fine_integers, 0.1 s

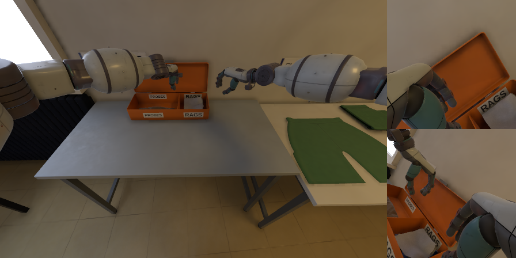R 903 -159 1061, 36 30 -88, 68 56 47, 30, tips 21 33 154, 30 83 155, 6 83 155. L 982 115 1041, 33 -4 -94, -94 11 -34, 29, tips 21 -33 153, 30 -83 154, 6 -83 154. Base. Head 0 45. Camera 197 0 1446, 71 0 -71, 0 -100 0
90257,-15863,106064,12136,25934,6501,2967,2108,3296,15356,2964,8282,15475,587,8323,15452,98220,11482,104123,-19227,21587,-3748,2937,2087,-3333,15308,2997,-8331,15427,591,-8290,15436,0,0,0,12,7864

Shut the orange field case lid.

89755,-16195,106143,11920,26083,6585,2963,2121,3270,15360,2961,8288,15473,590,8329,15448,98049,11743,104338,-19254,21464,-3805,2894,2107,-3355,15309,2993,-8338,15425,594,-8297,15432,0,23,1,15,7858
